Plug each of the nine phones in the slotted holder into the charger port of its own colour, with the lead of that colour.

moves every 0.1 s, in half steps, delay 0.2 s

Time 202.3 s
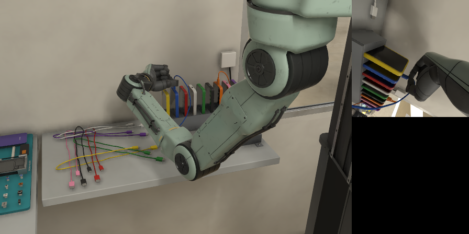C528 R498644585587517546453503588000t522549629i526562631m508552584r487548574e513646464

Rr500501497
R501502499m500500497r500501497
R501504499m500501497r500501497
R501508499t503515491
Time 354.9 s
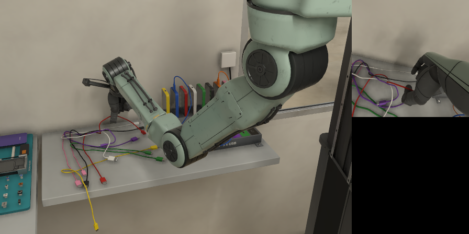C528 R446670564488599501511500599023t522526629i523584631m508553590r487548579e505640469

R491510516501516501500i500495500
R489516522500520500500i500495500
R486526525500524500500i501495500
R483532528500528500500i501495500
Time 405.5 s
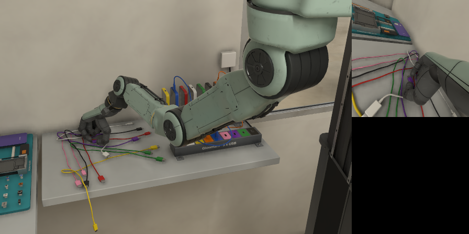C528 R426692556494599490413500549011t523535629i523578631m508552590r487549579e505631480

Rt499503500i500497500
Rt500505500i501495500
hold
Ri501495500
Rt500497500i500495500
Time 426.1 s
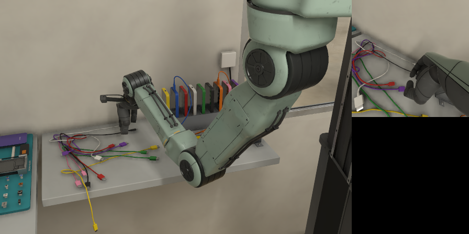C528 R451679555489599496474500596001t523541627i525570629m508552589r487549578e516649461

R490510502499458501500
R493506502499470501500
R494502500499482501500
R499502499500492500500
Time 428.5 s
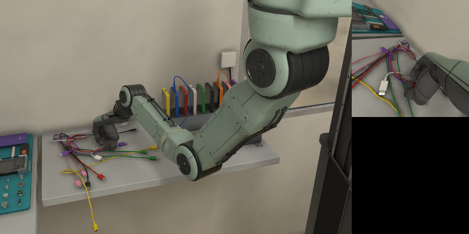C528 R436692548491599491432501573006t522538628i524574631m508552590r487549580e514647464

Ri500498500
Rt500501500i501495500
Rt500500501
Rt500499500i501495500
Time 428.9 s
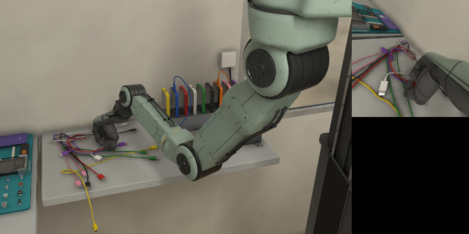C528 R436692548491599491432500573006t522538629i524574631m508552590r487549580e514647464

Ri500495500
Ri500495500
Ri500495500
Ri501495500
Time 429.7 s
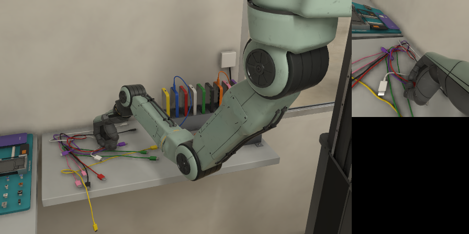C528 R436692548491599491432500573001t522537628i525562631m508552590r487549580e514647464

Rt500505499i501496497m500500499
Rt501516494i503487491m500500498r500500498
Rt503526486i505478482m500500496r500500496
Rt504529483i506475479
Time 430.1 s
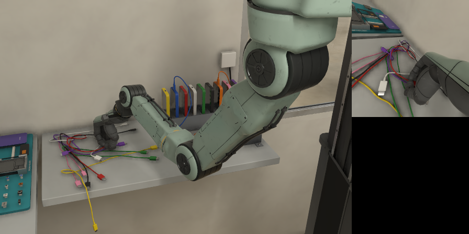C528 R436692548491599491432500573000t523540627i526559629m508552589r487548580e514647464

Rt504529482m500500496r500500496
Rm500500496r500500497
Ri506476478r500500497
Rt504529481m500500496r500501497
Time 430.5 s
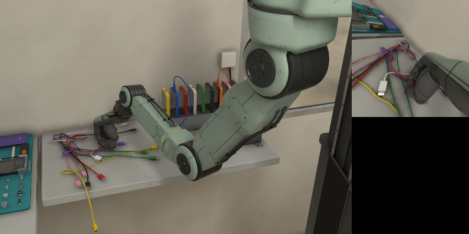C528 R436692548491599492432500573000t523543628i526557629m508552585r487548575e514647464

Rm500500496r500501497
R500498500r500501497
R500488500t504529481m500500497r500501497
R500476500m500501497
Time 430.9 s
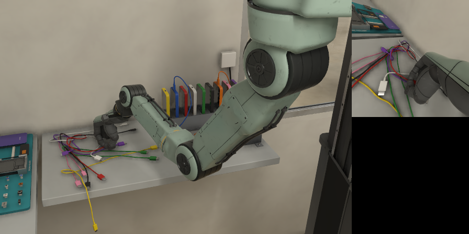C528 R436692548491599492432500573000t523543628i526558629m508553580r487549571e514647464

R500470500r500501498
R500478500t504529480r500502499
hold
Rm500501500
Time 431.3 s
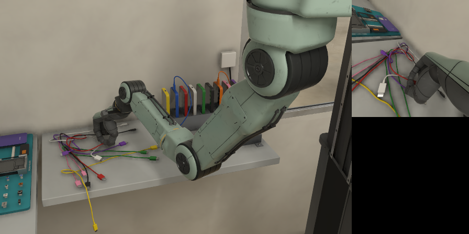C528 R436687548491599492432500573000t523544628i526558630m508553576r487550568e514646465

hold
hold
R502496491500508500500
R502492483500516500500
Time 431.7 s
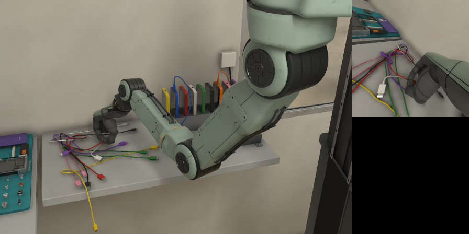C528 R436686548491599491432500573000t523544628i526558630m508554576r487552568e513646465

R502486470500528500500
R503482457500540500500
R500484449500550500500
R494484444500558500500
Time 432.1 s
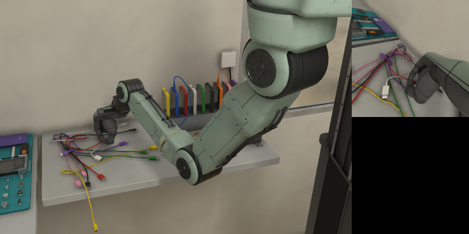C528 R436684544490599493442500581000t523544628i526558630m508554576r487552568e514649460

R487488443501560499500
R481492446500560497500
R477494445499562499500
R470496444499564499500
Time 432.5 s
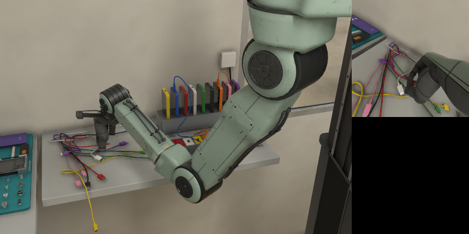C528 R435681533487599498480500598000t523544628i526558630m508554576r487552568e512653449

R463494446500560497500
R456490450500554497500
R449484458499544499500
R446478465499536499500
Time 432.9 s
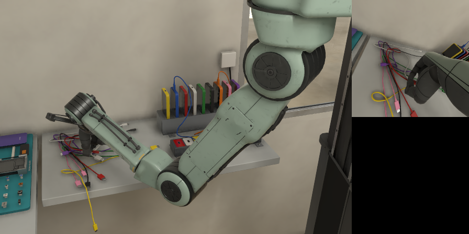C528 R429680521487599504527500596000t523544628i526558630m508554576r487552568e501650445

R451470477499526499500
R455460490499516499500
R466450505
R477440514
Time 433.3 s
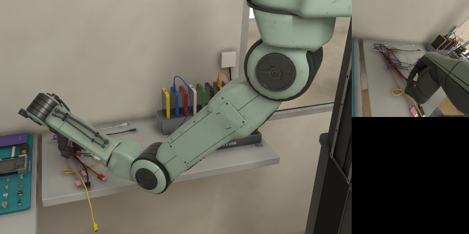C528 R418675513489599507553500585000t523544628i526558630m508554576r487552568e486640445

R486440519
R490446520
R492460515500498500500
R494474510
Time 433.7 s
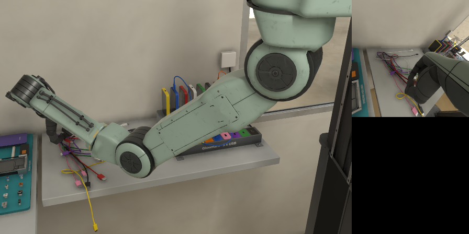C528 R412663516490599507556500583000t523544628i526558630m508554576r487552568e478631449

R498486506
hold
hold
hold
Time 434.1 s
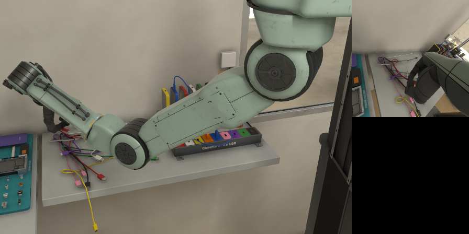C528 R411657518490599506555500583000t523544628i526558630m508554576r487552568e476627451

R504494504500498500500
R512486511500496500500
R522476520500494500500
R531470528500492500500
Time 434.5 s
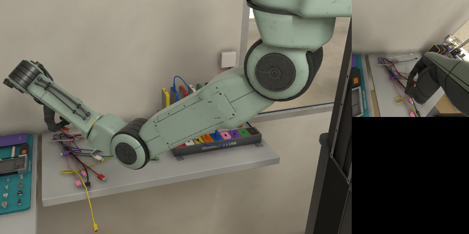C528 R411656519490599506554500584000t523544628i526558630m508554576r487552568e476628451

R543472536500488500500
R556476539500484500500
R565486539500480500500
R572500537500478500500
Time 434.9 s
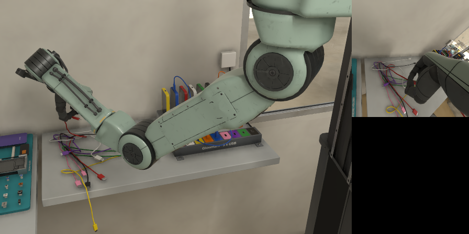C528 R420650526489599505547500588000t523544628i526558630m508554576r487552568e480630454

R577510534500478500500
R580516534501478501500
R578520529500480500500
R574524525501484499500
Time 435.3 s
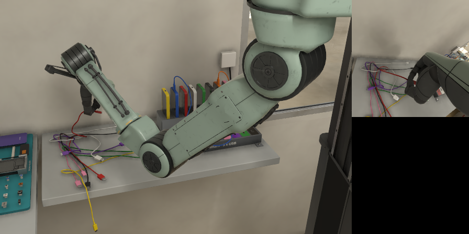C528 R436650534488599503532500595000t523544628i526558630m508554576r487552568e492639457

R562530512
R549540493500502500500
R532548473500512500500
R517556459500522500500
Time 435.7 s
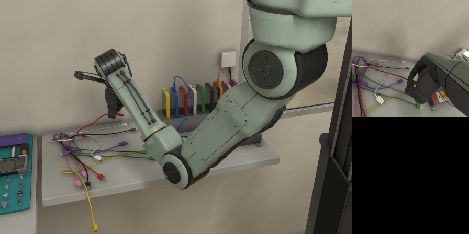C528 R451656538488599503523500597000t523544628i526558630m508554576r487552568e505647457

R503560449500528500500
R490560443500530497500
R477556442500528497500
R470554444500524500500
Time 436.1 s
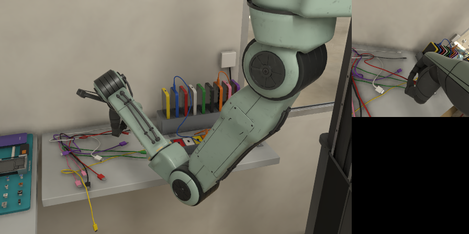C528 R454668528488599505539500592000t523544628i526558630m508554576r487552568e511653448

R469550454500520500500
R472546462497514500500
R483542474497508500500
R491540484500506500500
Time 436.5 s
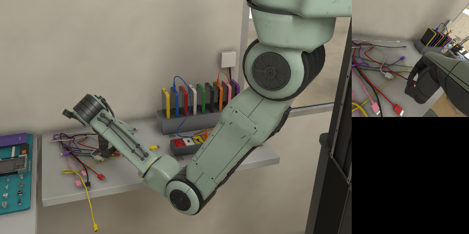C528 R448680517490599507555499584000t523544628i526558630m508554576r487552568e509654442

R498534493
R503526497
R503518500
R501510501
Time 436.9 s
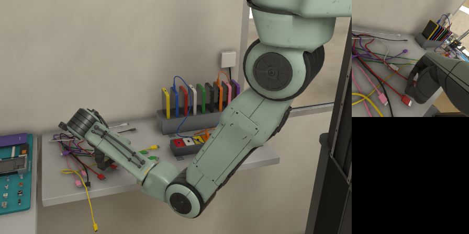C528 R446689514490599508558500582000t523544628i526558630m508554576r487552568e508655440

hold
hold
hold
hold
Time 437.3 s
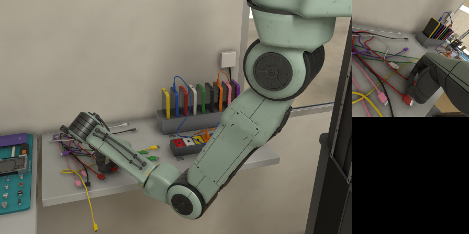C528 R446691514490599507558500582000t523544628i526558630m508554576r487552568e509655439

Rt504527483i506478480m500499501
Rt502514492i502492491m500499505r500498505
Rt500499499i499510499m500499510r500497508
Rt500493500i498517500m500499511r500498507
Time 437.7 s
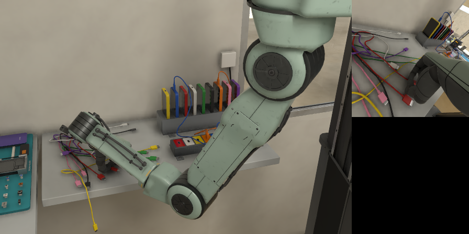C528 R446691514490599507558500582000t523544628i526558630m508554576r487552568e509655439

R500496500t499491501i497517501r500499507
R500494500t500493502i498511502m500499504r500499505
R497488503500496500500t500498501i500503501m500500502
R493480505500492500500i500499500
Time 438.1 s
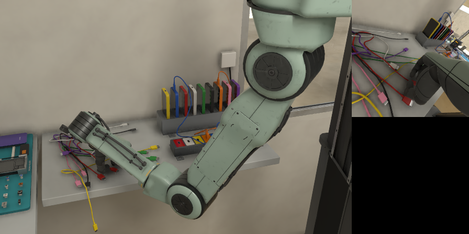C528 R446690514490599507558500582007t522538628i524575630m508552588r487549577e509655439

R482472511500482500500i500498500
R471468517500470500500
R459466525500460500500
R450468533500450500500
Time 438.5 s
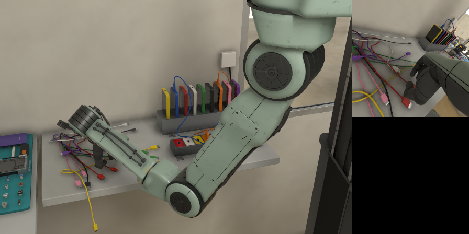C528 R443685516489599506548500587007t522537629i524576630m508552589r487548579e508655440

R440472538500442500500
R434476541499438501500
R430476542500438503500
R432480541500438503500
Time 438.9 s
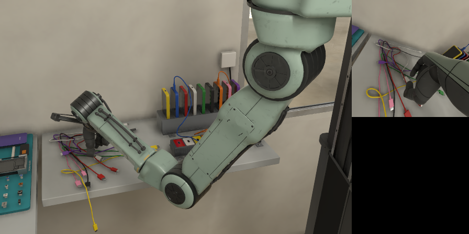C528 R431679523489599501510500599007t522537629i524575631m508552589r487548579e506652445

R437486538500442503500
R447492533500450503500
R459500525500462503500
R468504517500474503500
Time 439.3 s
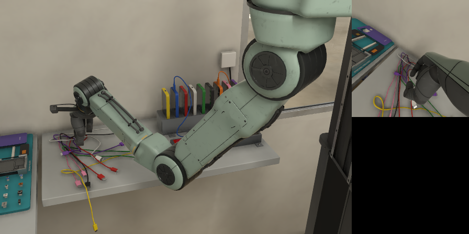C528 R417675532489599495466501594007t522537629i524575631m508552589r487548579e501646454

R481506510500484503500
R492508503
R497506500501498501500
hold
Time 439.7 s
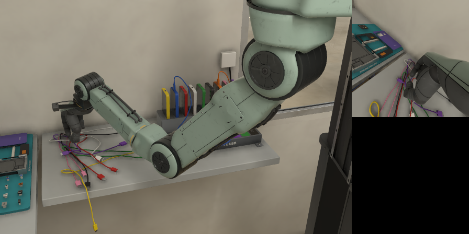C528 R411676535490599493449501586007t522537629i524575631m508552589r487548579e498641460

hold
hold
R499504499500502500500
R494510498500504500500
R490516496500506500500
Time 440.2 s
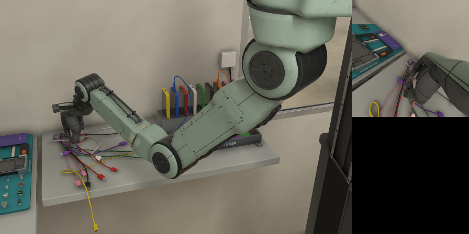C528 R411676535489599494449500586007t522537629i524575631m508552589r487548579e498641460

R486522495500508500500
R483530495500508500500
R484532497500508500500
R489532498
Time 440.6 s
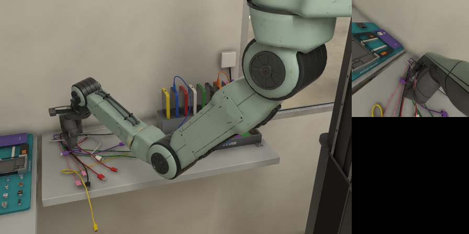C528 R409680535489599494453500588007t522537629i524575631m508552589r487548579e497641459

R491532498501502501500
R494526498501502501500
R499520499
R500512500
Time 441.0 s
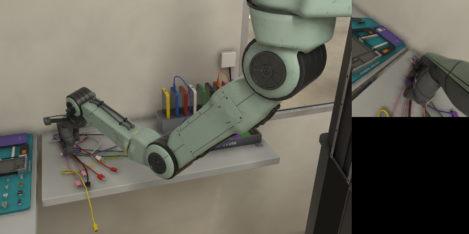C528 R406687534489599495456500590007t522537629i524575631m508552589r487548579e496640458

R500508500
hold
hold
hold
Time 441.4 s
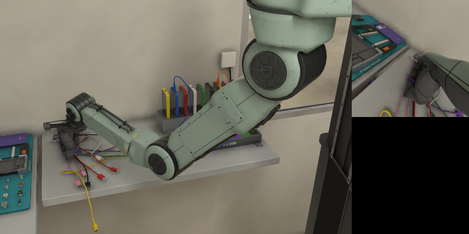C528 R405690534489599495457500590007t522537629i524575630m508552589r487548579e496641458

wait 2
Rt500502500i500497500
Rt500504500i501495500
hold
Rt500503500i501495500
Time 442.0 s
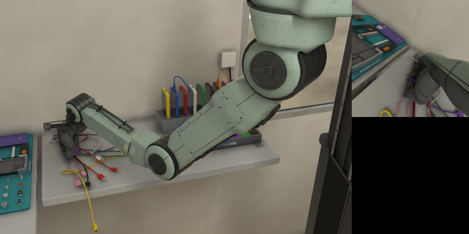C528 R405690534489599495457500590007t522538629i524575631m508552589r487548579e496641458

Rt500503500i500495500
Rt500503500i500495500
Rt500503500i501495500
Rt500504500i500498500
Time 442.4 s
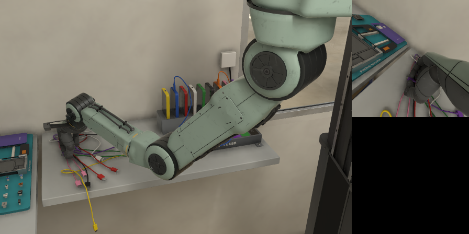C528 R405690534489599495457500590000t522542629i525569631m508552589r487548579e496641458

Rt500505497i501495497m500500499r500500499
Rt501511494i502489494m500500496r500500497
Rt502515491i503485491r500500496
Rm500500496
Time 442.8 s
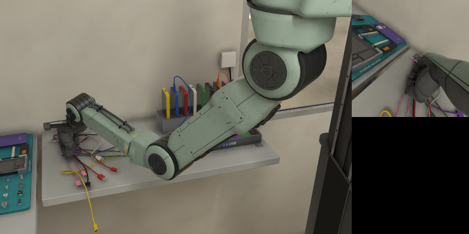C528 R405690534489599495457500590000t522544629i525566631m508552589r487548579e496641458

Rm500500496r500500496
Rm500500496
Rm500500496r500500497
Rm500500496r500501497
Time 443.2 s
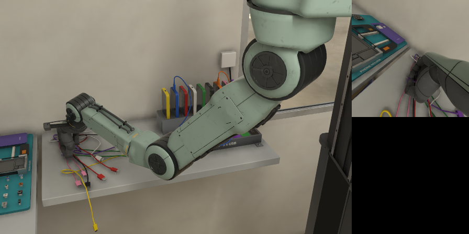C528 R405690534489599495457500590000t522545629i525566631m508553584r487548575e496641458

hold
Rm500500497r500501497
hold
Rm500501498r500501498
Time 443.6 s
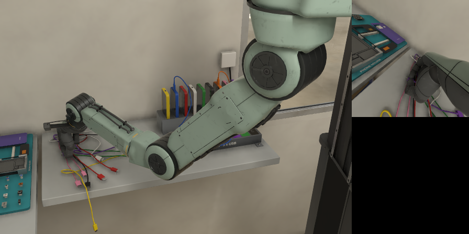C528 R405690534489599495457500590000t522545629i525566631m508553579r487549571e496641458

hold
R500496500
R501492499m500501499r500502499
R501488499500498500500
R500488500
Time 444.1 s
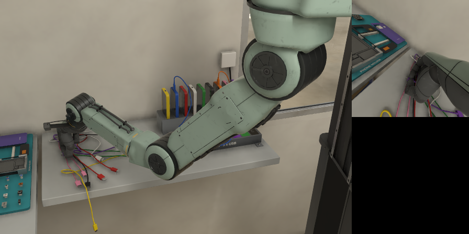C528 R405690534489599495457500590000t522545629i525566631m508554576r487550569e496641458

R501486501
R501488501
R500492500500498500500
R500494500
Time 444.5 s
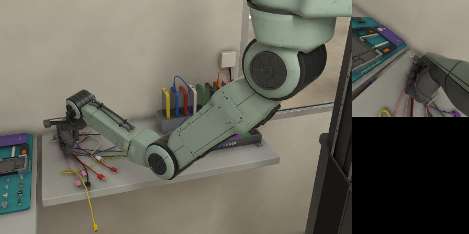C528 R405687534489599495456500590000t522545629i525566631m508554576r487552568e496641458

hold
hold
hold
R503492500500496500500
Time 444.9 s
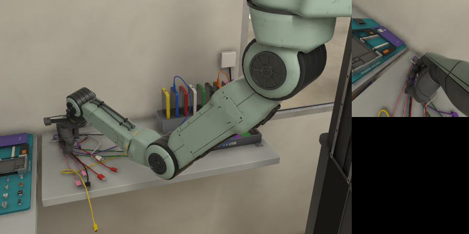C528 R406686534489599495455500589000t522545629i525566631m508554576r487552568e496641458

R507484501500490500500
R517478505500480500500
R526476510500468500500
R534478516501456499500
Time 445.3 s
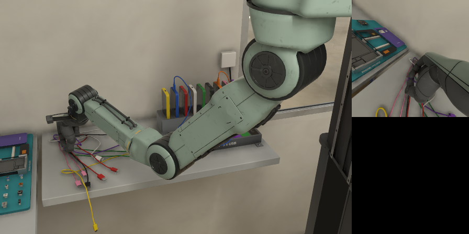C528 R407684534489599494450500587000t522545629i525566631m508554576r487552568e497641459

R539482519503446497500
R541488523505444497500
R540492527510444495500
R539496529514442494500
